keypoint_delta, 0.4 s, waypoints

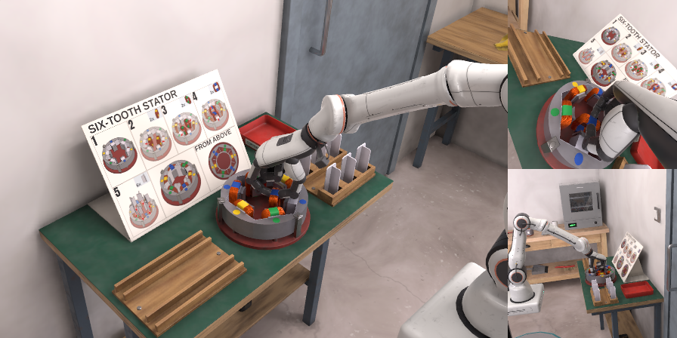R 90 899 1055, 3 100 2, -96 2 27, 5, tips 25 47 154, 26 83 156, 9 63 89, -14 60 80, -31 60 72. Base. Camera 961, 3 61 79, 100 -4 0

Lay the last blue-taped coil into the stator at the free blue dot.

R514500497499500500508500498t502513494i502487493m500500500r500500500l501500500
